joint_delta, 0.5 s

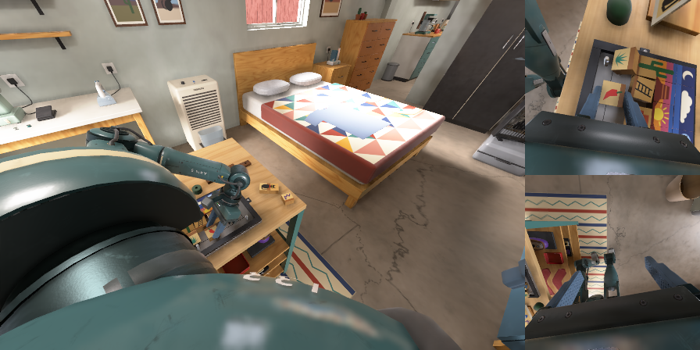R joints 113 58 -94 123 -71 97 -114, 356 -216 319, 0 0 -100, 0 -100 0, 110. L joints 43 73 -78 115 -100 96 -152, 216 365 40, -55 14 -83, 25 97 -1, 39. Torso joints 420. Base. Head 39 44. Camera 92 52 572, 56 46 -69, 64 -77 0

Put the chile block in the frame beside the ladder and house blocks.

L501499500503497503506515
